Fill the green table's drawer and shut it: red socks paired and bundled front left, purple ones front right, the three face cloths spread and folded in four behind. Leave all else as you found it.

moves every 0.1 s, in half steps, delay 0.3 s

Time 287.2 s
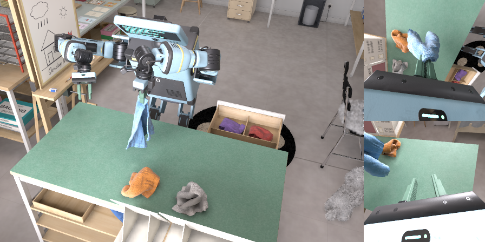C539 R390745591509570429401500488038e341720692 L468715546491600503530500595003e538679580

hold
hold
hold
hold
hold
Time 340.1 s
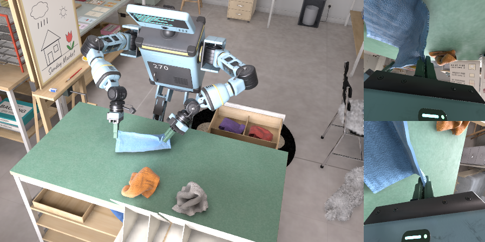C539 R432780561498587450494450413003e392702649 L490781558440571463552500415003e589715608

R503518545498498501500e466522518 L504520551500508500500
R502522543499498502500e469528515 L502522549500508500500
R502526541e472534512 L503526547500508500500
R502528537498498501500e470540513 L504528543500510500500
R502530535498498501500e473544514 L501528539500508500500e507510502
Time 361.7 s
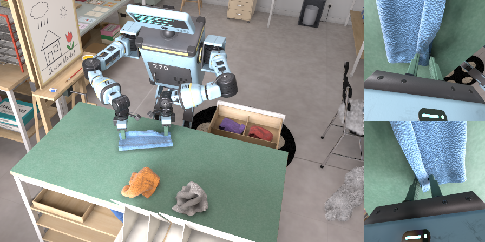C539 R436801587500600500508500400026e389735648 L492801596500600500492500600026e564722600

R500458500 L500458500
R500476500 L500476500
R500492500
hold
hold
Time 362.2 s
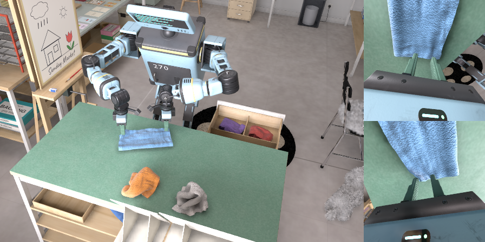C539 R436791587500600500508500400031e388730648 L492791596500600500492500600033e566718600

R495498504 L500500500500492500500
R488494510 L501500498500484500500
R481490514 L505498496500476500500e502492501
R476488517 L507498496500470500503
R474486518 L507498494500466500500
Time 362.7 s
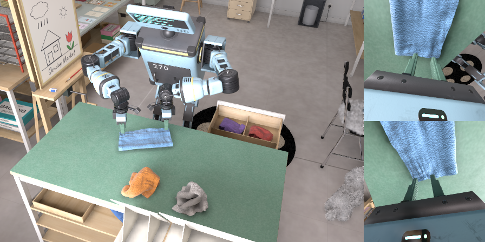C539 R436790587500600500508500400031e387730649 L492790596500600500492500600033e566717600

R476488517 L507500494500466500500
R474486518e475486520 L507498494500466500500
R475486520 L507498494500466500500
R475486520 L507496494500466500500
R476486517 L507496494500466500503e507490502
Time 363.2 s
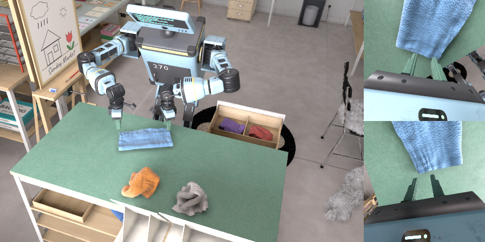C539 R429787592500600500508500400031e381728653 L494790595500600500463500593036e567716601

R476486517 L507498494500466500500
R475488520 L507498494500466500500
R475488520 L507498494500468500500
R474486518 L507498494498466501500
R474486518 L507498494498466501500
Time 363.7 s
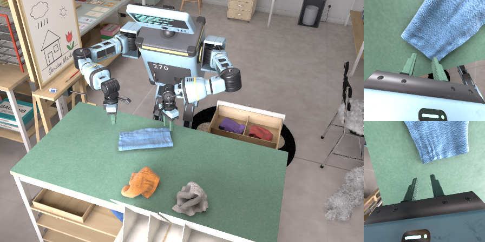C539 R422783597500600500508500400031e375725659 L495789593501600500434500575039e569715601

R474488518 L507498494500466500503
R476488517 L507498494501466502500e507494502
R476486517 L507498494501468502500
R474486518 L507498494500468500500
R475486520 L505498494500466500500
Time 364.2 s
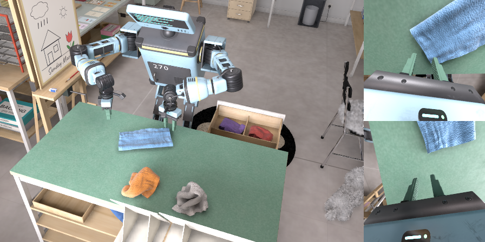C539 R415779602500600500508500400031e369724665 L497788591501600500414501550042e570715601

R476486519 L505498494500466500500
R476486517 L507498494500466500503
R474488518 L508498493500466500500
R474488518 L507498494500468500500e507492502
R479490514 L505498496500474500500
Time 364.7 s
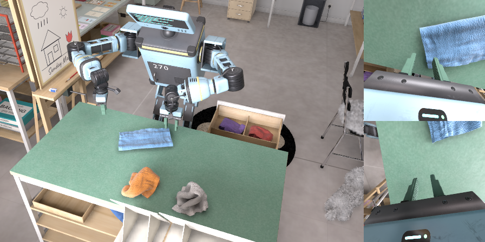C539 R409776607500600500508500400031e364722672 L499788590500600500403500523042e572715602

R486492510 L503498497500482500500
L501498498500490500500
hold
hold
hold
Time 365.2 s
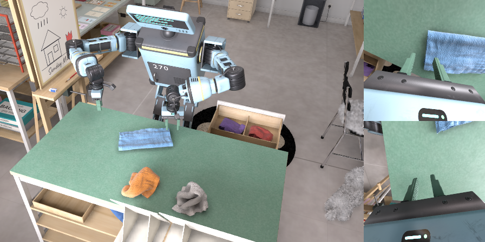C539 R402772612500600500508500400031e361722677 L500787588500600500400500493045e573714602

L498510501499500502500
L496520501499496504500
R500500500 L496532501498494507500
L494540500498492509497
L492544502499492511500
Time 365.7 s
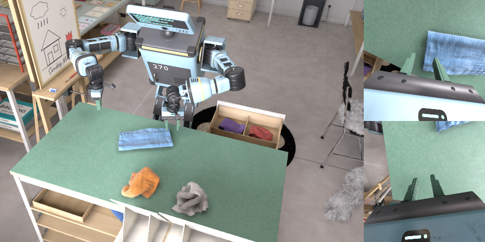C539 R402772612500600500508500400031e361722677 L500789588499600500400499491045e573714602

L492540502499492511500
L494532502498494509500e504514501
L496524501497496505500
L496512499499498502500
hold
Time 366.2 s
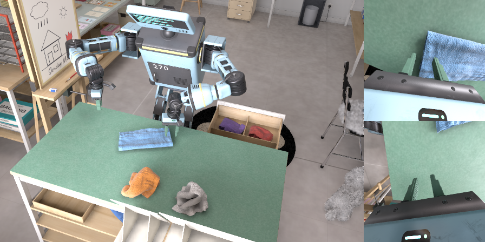C539 R402772612500600500508500400031e361722677 L499799589491600499402491484042e575721602

hold
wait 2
L500504500
L500508500
L501510502
L500508500
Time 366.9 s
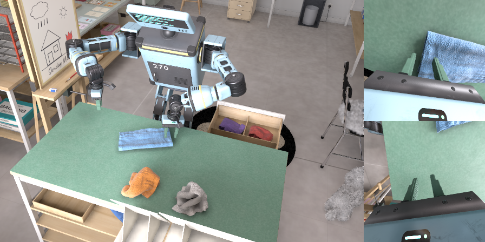C539 R402772612500600500508500400031e361721678 L498802589489599498402489483042e575722602

L500508500
L500508500
L500508500
L500508500
L500508500
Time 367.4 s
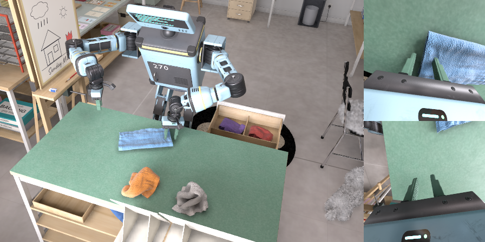C539 R402772612500600500508500400031e361721678 L498804589489599498402489483042e575723602

L499508498500500500492
L496506499
L493506498500500500487
L494506500
R500500500 L496506499502500499490
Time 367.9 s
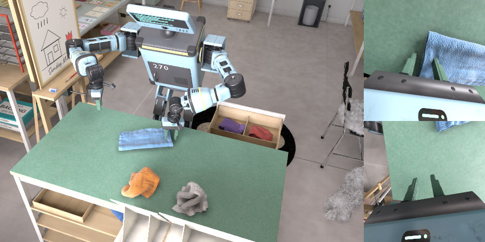C539 R402772612500600500508500400031e361721678 L498805589489599497402488483035e575724602

L493508498502500499490
L494508500499500498492
L494508500
L494510500502500499493
L492508500502500499495
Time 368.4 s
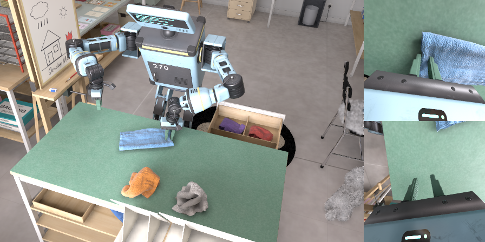C539 R402772612500600500508500400031e361721678 L496805588488599498402488483014e573725601

L494508500
L494510500
L494508500
hold
hold
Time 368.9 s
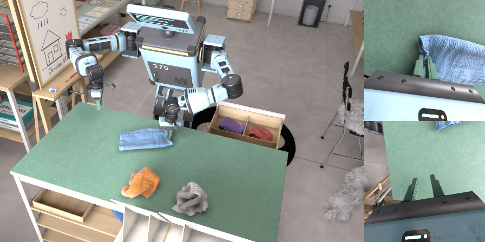C539 R402772612500600500508500400031e361721678 L494805588489599498402488483008e571725601

hold
L498496501501500498500
L496482501501500496500
L490466501500498494500
L485452500502498493500
L482448497502500493500
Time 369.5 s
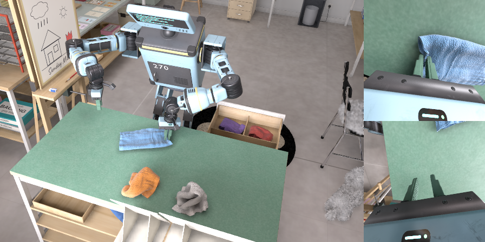C539 R402772612500600500508500400031e361721678 L494805588489599498402489483008e570724601

L480450497502502493500
L474454497502504493500
L467456495500504494500e460472499
L463460494501504496500e456472500
L461466495501504496500e454480501
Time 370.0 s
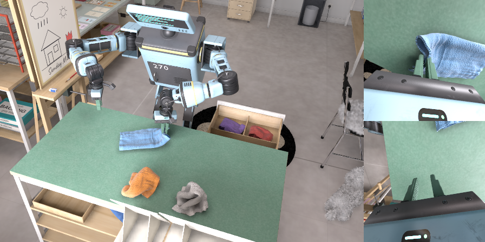C539 R402772612500600500508500400031e361721678 L489792588496600499402496482007e565718600

L457472494
L455478494499502498500
L461484495500502500500
L470490496
L484496496
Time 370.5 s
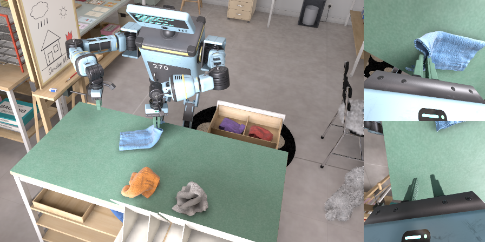C539 R402772612500600500508500400031e361721678 L480783586500600500401500486007e552713600

hold
hold
hold
hold
hold
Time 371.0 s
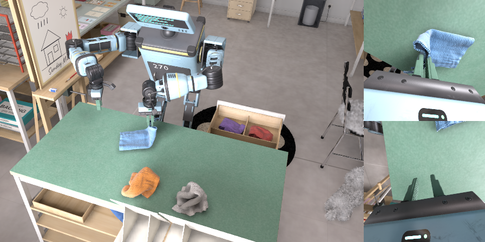C539 R402772612500600500508500400031e361721678 L472779585500600500401500487007e546712601

hold
L489502499500502500500
L476504497498502501500
L463506496496502499500
L457510494496504499500
L455514494496504499500
L457516494496504499500
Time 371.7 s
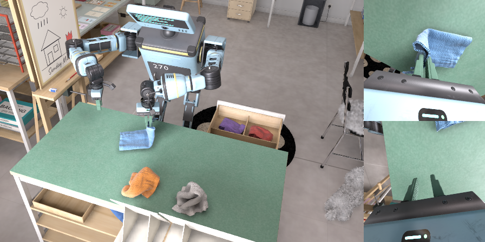C539 R402772612500600500508500400031e361721678 L469780584500600499401500488007e544713601

L457518494496504499500
L458520493496502501500
L461524495496502501500
L463530494496502499500e456516515
L463532494496502499500e457516517
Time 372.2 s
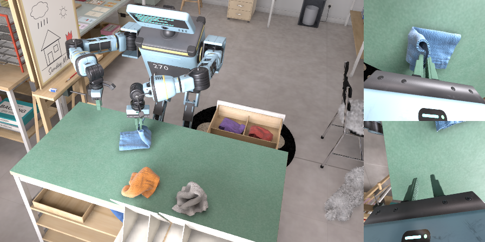C539 R402772612500600500508500400031e361721678 L457784582501600495400500491007e530717603

L463532494e459520518
L463532496498502501500
L465532496
L472526496
L480518497
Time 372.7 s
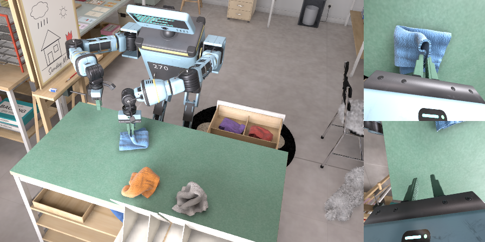C539 R402772612500600500508500400031e361722678 L447792580501600492400500493007e518722607

L491510498
L498504501
hold
hold
L497504497500500500503
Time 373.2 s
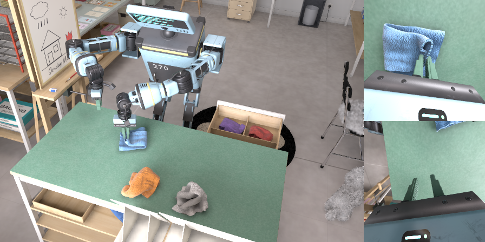C539 R402772612500600500508500400031e360722678 L441798579501600492400500493007e510727612

L494510495501500502523
L491506498
L489494499500500500515
L492484500
L494476500500500500507
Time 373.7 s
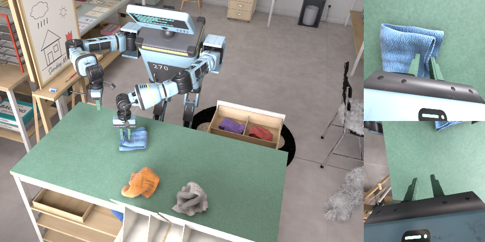C539 R402772612500600500508500400031e360722678 L440799579500600492400500493030e510728612

L496468499
L496464499500500500503
L498468499
L500474500
L500486500
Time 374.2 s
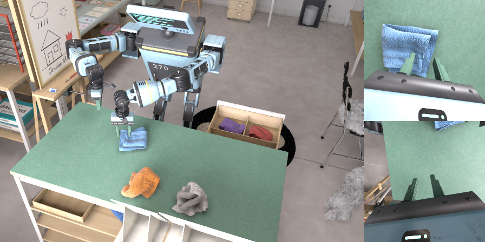C539 R402772612500600500508500400031e360722678 L438793579500600492400500493049e507726614

L500496500
hold
hold
L515500502
L532500501502502501500e543486475
L548500501503502503500
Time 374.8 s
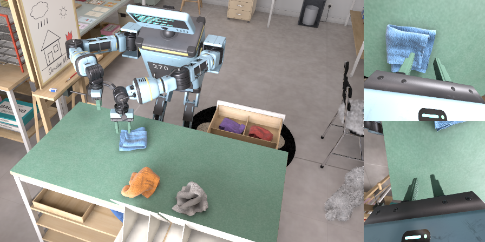C539 R402772612500600500508500400031e360722678 L438788579500600492400500493049e508724614

L559500502505502503500
L559500502507502504500
L557502502507502504500
L551504502506502505500
L544506502506502505500e552496485
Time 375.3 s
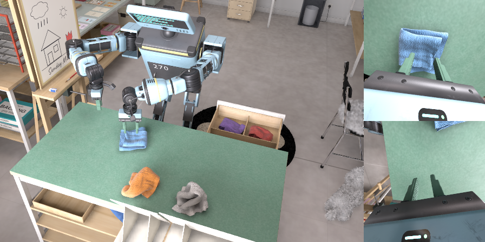C539 R402772612500600500508500400031e360722678 L449788579498600495400498495049e520721607

L540518501504502505500
L534530501502500506500
L525536501502500506500
L516528499500500506500
L508518500
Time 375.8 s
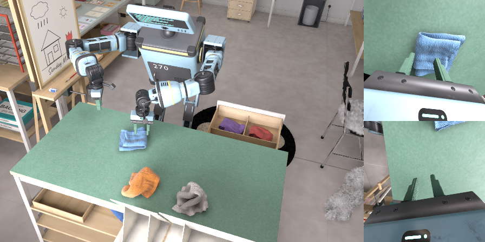C539 R402772612500600500508500400031e360721678 L462791580493600499400493496049e537721601

hold
hold
hold
L500516500
L498530501502500499500
L498524501
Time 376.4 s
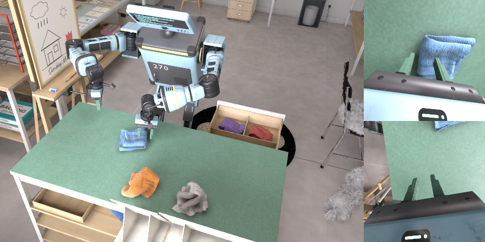C539 R402772612500600500508500400031e360721678 L465797580489599499401489496049e543724600

L500508500
hold
hold
hold
L500502500
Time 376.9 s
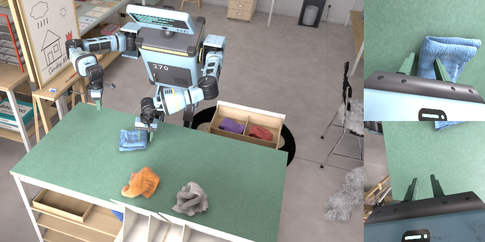C539 R402772612500600500508500400031e360721678 L465801580490599500401490496049e542727600

L500506500
L500508500
L500508500
L500508500
L500508500
L500508500
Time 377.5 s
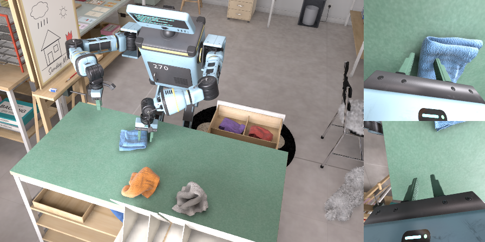C539 R402772612500600500508500400031e361721678 L465802580490599500401490496049e542728600

L498508501500500500492
L496506499
L494504500500500500487
L494504500
L496506499499500498490
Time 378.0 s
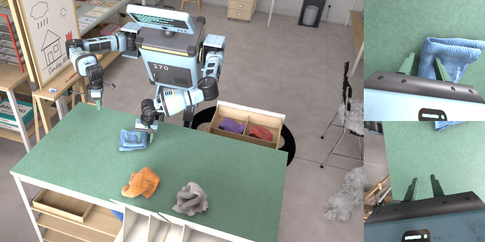C539 R402772612500600500508500400031e361721678 L465804580489599500401489496046e542729600

L494506500499500498490
L494506500501500498490
L494506500502500499490
L494508500500500500492
L492508500
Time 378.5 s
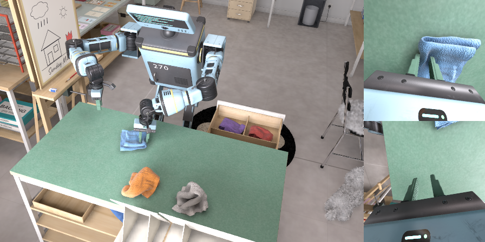C539 R402772612500600500508500400031e361721678 L463804580489599499401489496024e540729601

L492508500499500498494
L492508500500500500494
L492508500502500499494
L494508502502500499495
L496508501500500500495
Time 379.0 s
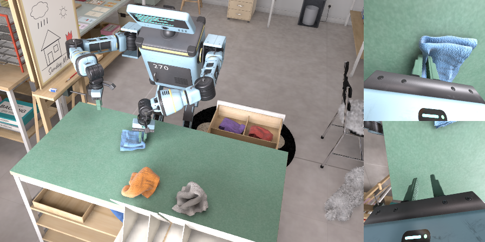C539 R402772612500600500508500400031e361721678 L461803580490599499401490496011e538729601

hold
hold
hold
hold
L494498502502500499500
